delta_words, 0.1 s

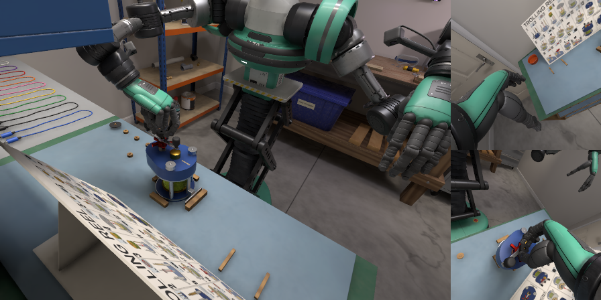R -124 333 494, 4 100 0, 100 -4 -7, 15, tips 15 32 124, 24 61 125, 6 62 125, -10 41 57, -22 41 52. L 336 219 336, 0 100 0, 56 0 83, 96, tips 15 12 123, 21 -106 124, 4 -106 125, -13 -107 122, -28 -104 102. Base. Camera 525, 8 60 79, 99 -12 0

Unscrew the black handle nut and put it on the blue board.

R right 2 up 3 away 1 ccw 5 close 14t500510497i499496499m499494497r500501499l500500500 L away 1 tipaway 0 B500500500
